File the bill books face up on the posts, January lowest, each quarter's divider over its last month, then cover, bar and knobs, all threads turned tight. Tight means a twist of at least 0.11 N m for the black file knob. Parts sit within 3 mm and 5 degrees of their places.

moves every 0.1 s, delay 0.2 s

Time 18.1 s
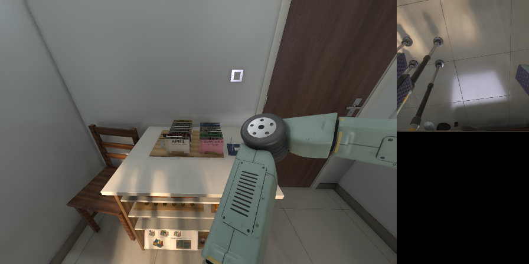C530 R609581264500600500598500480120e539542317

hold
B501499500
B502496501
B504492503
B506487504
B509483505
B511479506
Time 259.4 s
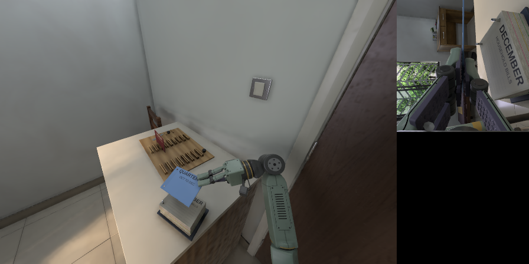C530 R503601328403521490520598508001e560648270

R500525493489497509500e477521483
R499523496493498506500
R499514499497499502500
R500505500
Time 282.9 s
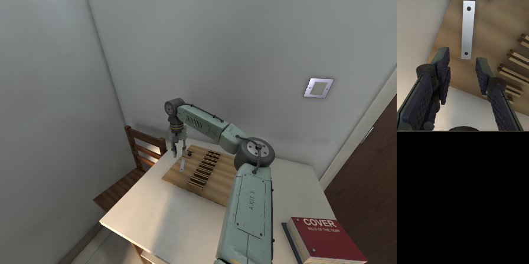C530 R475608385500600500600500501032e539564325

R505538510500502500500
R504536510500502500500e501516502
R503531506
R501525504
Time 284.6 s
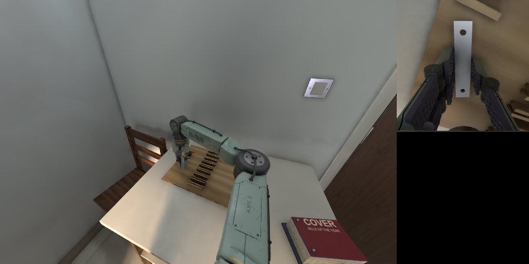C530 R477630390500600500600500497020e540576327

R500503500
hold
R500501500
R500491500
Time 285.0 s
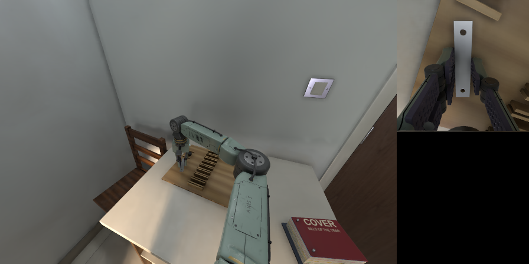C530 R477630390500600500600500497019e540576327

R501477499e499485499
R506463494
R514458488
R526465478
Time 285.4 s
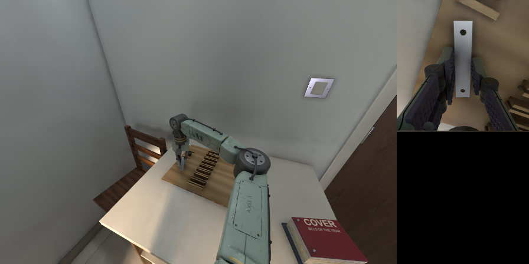C530 R478622389500600500600500497019e541571326

R535476471e536487477
R540484466499501500500
R541487465
R541489464e539488464
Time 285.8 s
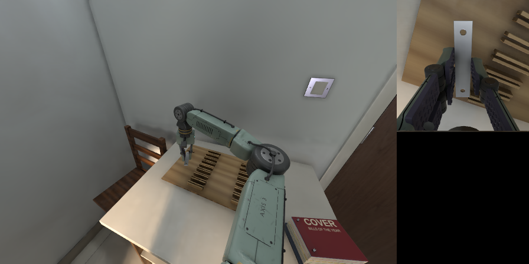C530 R488611380500600501600500497019e555566317

R542490464e537481459
R541492464e534486458
R541494464499501500500e533497458
R542495464e531502457
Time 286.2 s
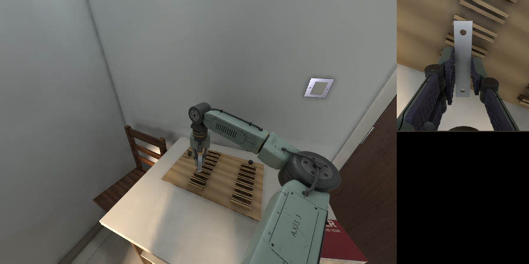C530 R505607366500600501600500496019e570561300

R542495464e528502455
R542496463e525494449
R542497463e521488445
R542498464499501500500e518492445
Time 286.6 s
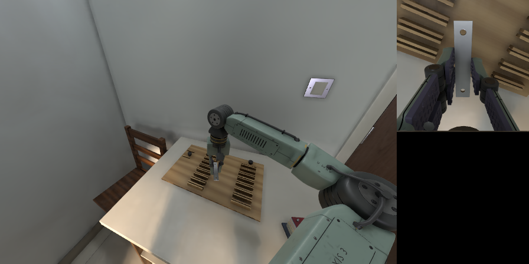C530 R525604349500600501600500495019e582561281

R542498464
R542499464e513507448
R542500464e507495443
R542501464e503494442
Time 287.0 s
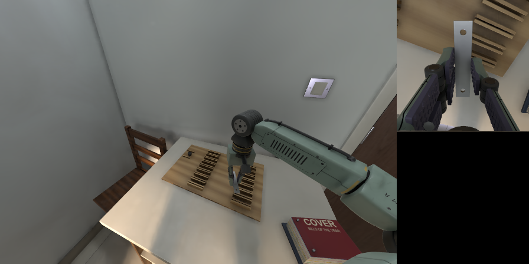C530 R540603336500600500600500495019e589560258

R542501463e501501445
R541502464500501500500e499508449
R541503465e493498449
R542504464e490498450
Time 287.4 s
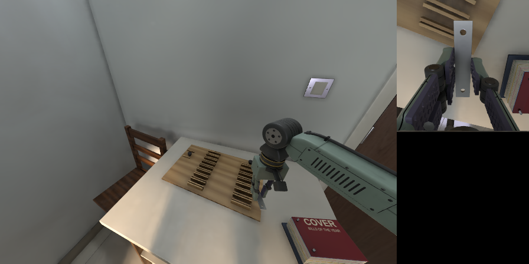C530 R559604319500600500600500494019e590561235

R541504465e490504456
R540506465499501499500e490509460
R539507466e485497460
R533507471e486495469
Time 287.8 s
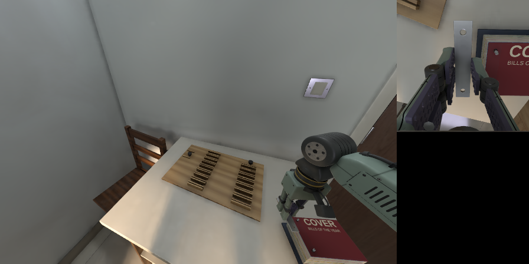C530 R574605306499600501600501494019e586562215

R525505479e490498478
R513504490
hold
R500500500
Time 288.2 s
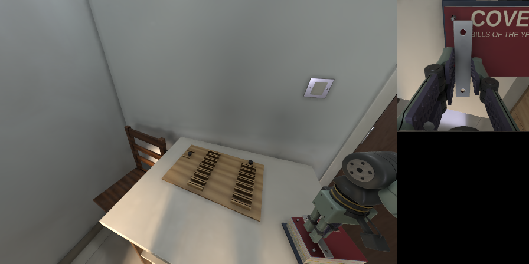C530 R587608295500600500600500493019e581561206

hold
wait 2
R500499500
R500498500
hold
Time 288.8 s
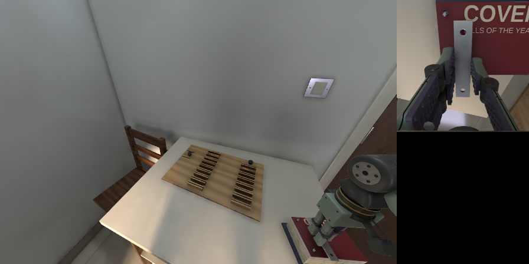C530 R587608294500600500600500493019e581561206

hold
hold
R495503504
R490506509500501501500
R488507511
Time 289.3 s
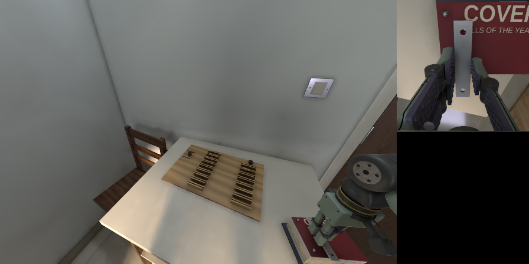C530 R587608295500600500600500493019e582561206

R489507510
R493506506501500500500
R497506503
R499507500
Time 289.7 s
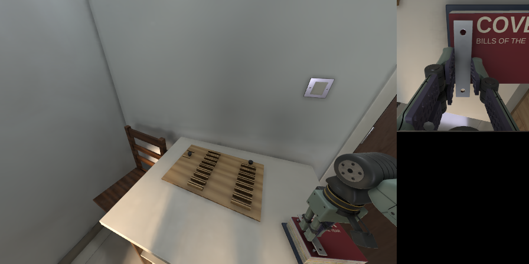C530 R582611299500600500600500492019e583562209

R500508500
R500509500
R500510500e500501500
R500507500
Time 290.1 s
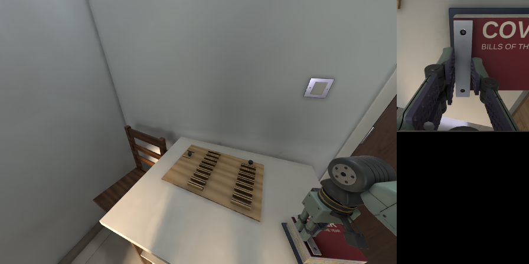C530 R582614299500600500600500492019e584564209

hold
hold
R500501500500500500513
hold
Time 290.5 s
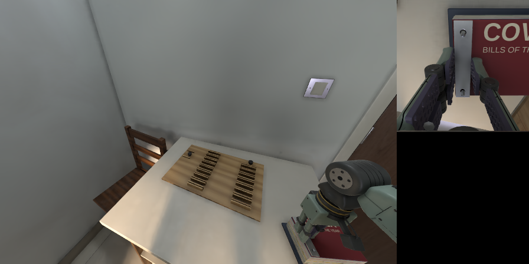C530 R582616299500600500600500492019e584564209

hold
hold
hold
hold
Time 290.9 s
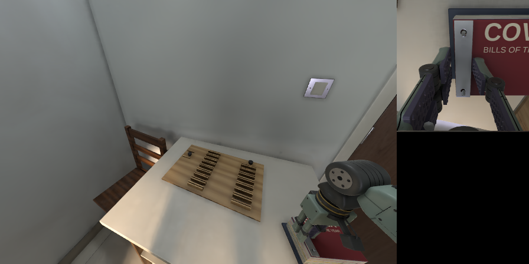C530 R582616299500600500600500492031e584564209

R500493501500499500510
R500478501500498500500
R500472505500494500500
R500480510500487500500
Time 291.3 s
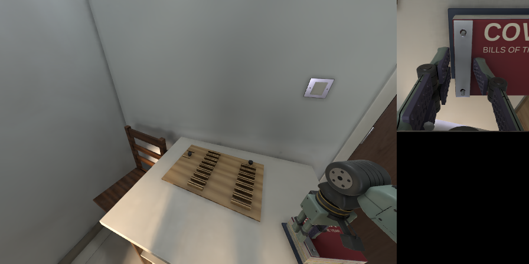C530 R582612299500600500600500493039e583563209

R499491515500482500500
R498496518500480500500e507500520
R498497519500480500500e507500521
R499498519500480500500e507502522
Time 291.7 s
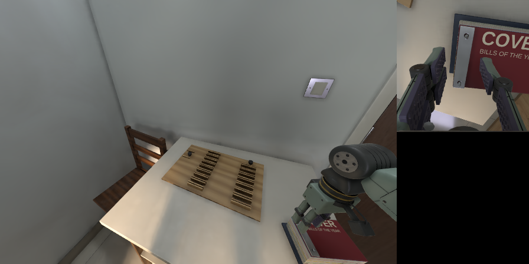C530 R582607304499600501599501512042e586562216

R499499521500480500500e507503522
R498499522500480499500e506501523
R498498523500480499500e506502523
R498499524501480500500e505503524
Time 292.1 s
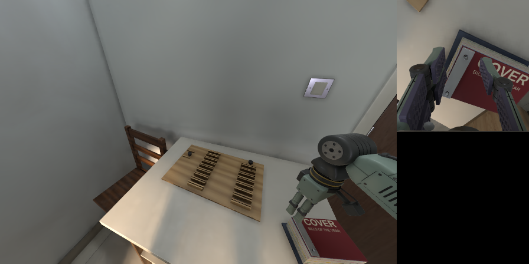C530 R581606313499600500590501544042e589562225

R498500524501480500500e503497523
R498500524500480500500e500488521
R497499526500480500500e500489524
R498500526501481500500e501498525
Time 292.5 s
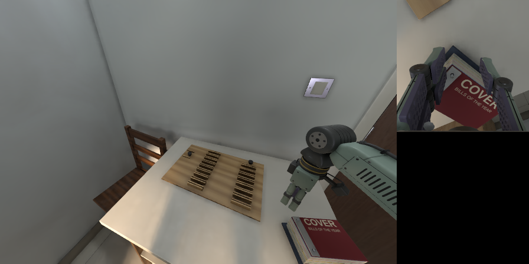C530 R580605323499600500573501568042e590561235

R498500526501480499500e501501526
R498500526500480499500
R497500527500480500500
R497501528501480500500
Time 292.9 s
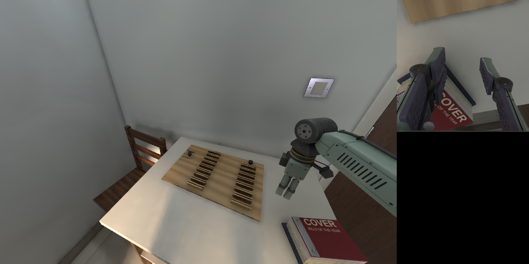C530 R579605333500600500554500584042e590560246

R498502528501481500500
R498502528501480500500e497502527
R498502527500480500500
R498502527500480499500
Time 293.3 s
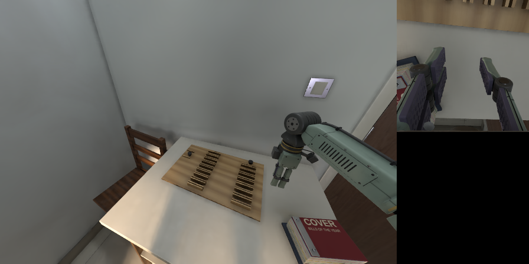C530 R578605345499600500528500596042e590562258

R497503527501481499500
R497503528501480500500
R498503527501480500500
R498504528501480500500e492501525
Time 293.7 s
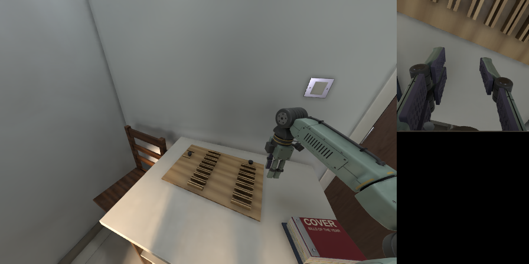C530 R577606356499600500499500600042e588564270

R498505526501481499500
R498504525500481499500
R498505524500480500500
R497506525501480500500
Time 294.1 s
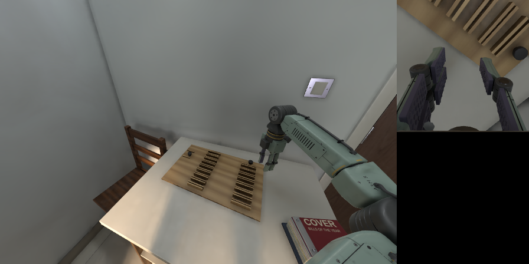C530 R577608369500600500467500594042e584565281

R498506524501480500500
R498506523501480499500
R498507522501480499500e489501519
R498508521501480500500e489501518
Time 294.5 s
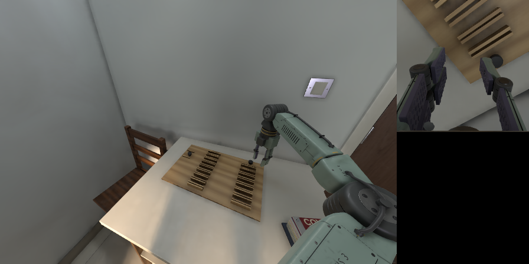C530 R576611379499600500441500581042e579568290

R498507520500480500500
R499508519500480499500
R498509518501479499500
R499509516501480500500
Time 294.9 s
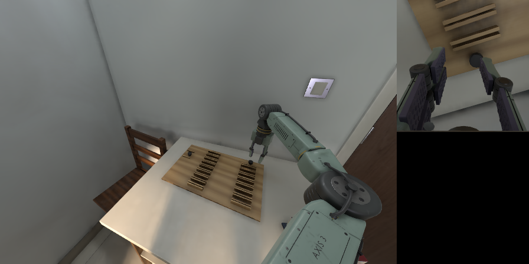C530 R575614386499600500423500563042e574569299

R499507512500484500500
R499504507
hold
hold
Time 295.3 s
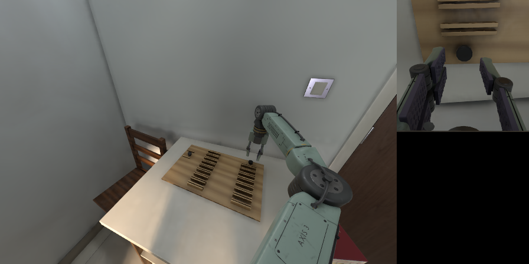C530 R574617392499600499409500542042e570571303

hold
R500512500501500500494
R500524500e505510496
R500529499e505512497
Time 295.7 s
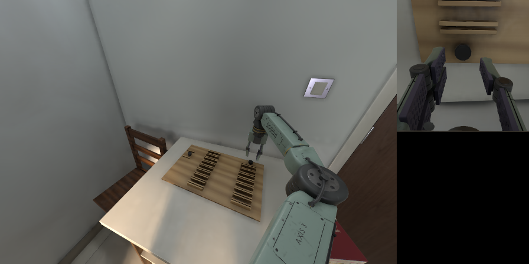C530 R574617392500600500409500542042e571572303

R500524500e503510498
R500518500
R500513500
R500507500
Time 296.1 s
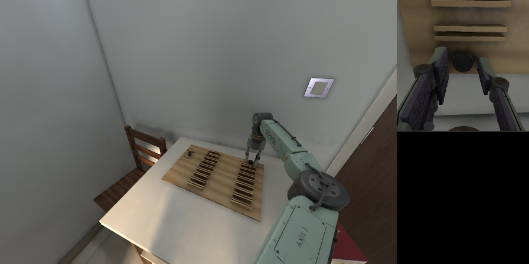C530 R574628392500600500409500542036e572576302

hold
R500503500500500500464
hold
hold
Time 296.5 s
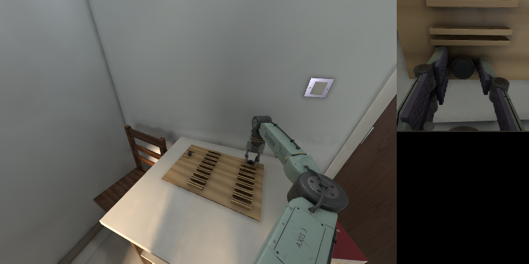C530 R574630392500600501409500542036e572576302

hold
hold
hold
hold
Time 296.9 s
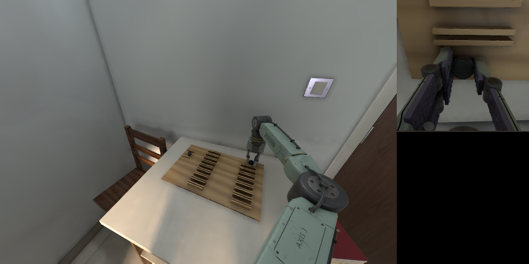C530 R575630392500600500409500542024e572576302

hold
R498495500
R498483500
R500469494500499500500
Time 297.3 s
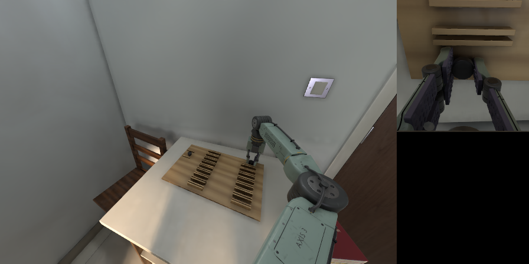C530 R574629392500600500409500542023e572576302

R501459483500498500500
R503462469500496500500e518481471
R505471457500495500500e524484461
R506481449499495500500e526491452
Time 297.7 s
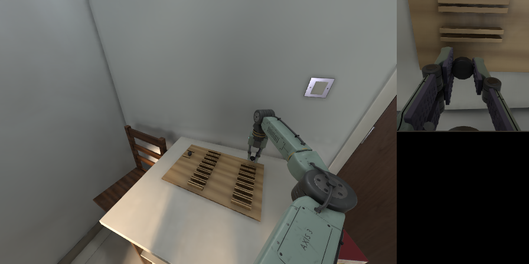C530 R575617387500600501408500540023e576570296

R506486446499495501500e524495451
R506489444499495501500e521496450
R506492443499495501500e518499448
R506495444499495501500e515503449
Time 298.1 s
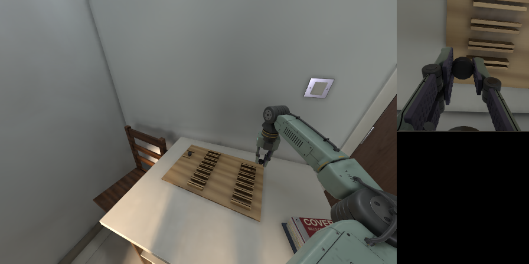C530 R577608364501600502405500532023e586567275

R506497443499495501500e510493446
R506498442499495501500e505486443
R506500443499495500500e502492445
R506502443499494500500e501503445
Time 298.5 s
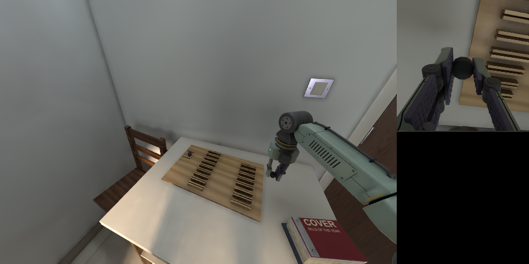C530 R579607343501600502404500526023e591564252

R506504444499494501500e498508446
R505505447499494501500e495509449
R505507454499494501500e494512456
R504506467e495510469
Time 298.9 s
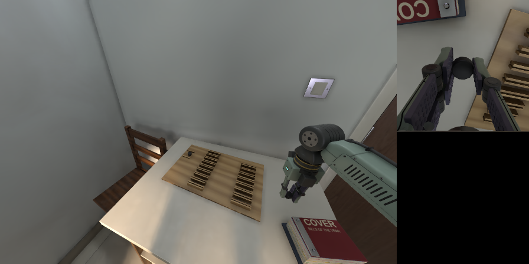C530 R582607320501600502402500518023e590566229

R502504484499498500500e497504485
hold
hold
hold
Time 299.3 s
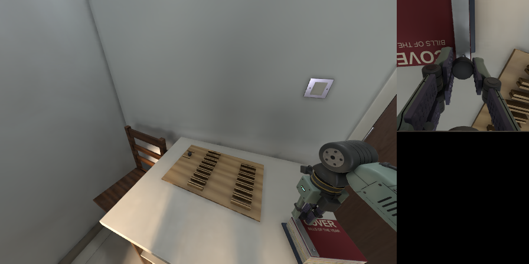C530 R583610309500600501401500513023e589569220

R500503501
R500506502499500501500
R500508502
R500508501500500500500
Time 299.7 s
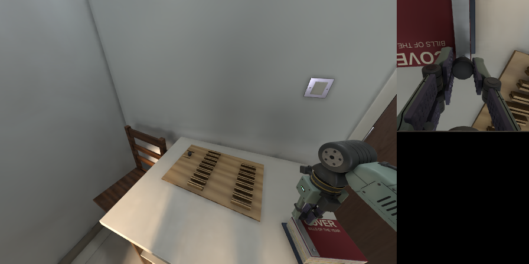C530 R583610309500600500401500513023e589569221

R499508500
R500507500
R500504500
hold
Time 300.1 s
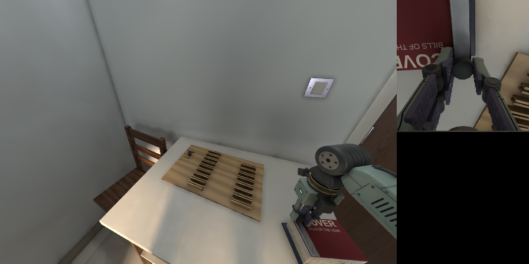C530 R583614309500600500401500513023e589571221

hold
R500503500500523500507e499495498
R501503500500546500500e497487496
R501503500500556501500
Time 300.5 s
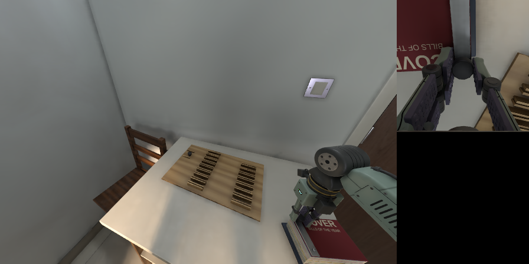C530 R583614309500600500403500525023e589571221

R500503500500558501500e496485497
R500503500500558500500
R500502500500557500500e496485499
R500502500499557500500e496484498
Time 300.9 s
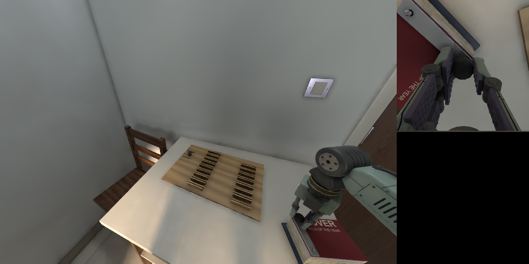C530 R583614309500600500459500591024e588564219

R500502500499558501500e495482498
R500502500500558500500e494481498
R500502500500557500500e493480499
R499502500500558500500
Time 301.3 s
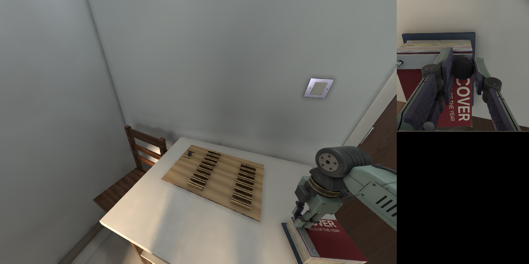C530 R583614309500600500530500596024e585557219

R499502500500558501500e499497500
R499502500500557501500
R499502500500557501500e502506501
R499502500499557501500
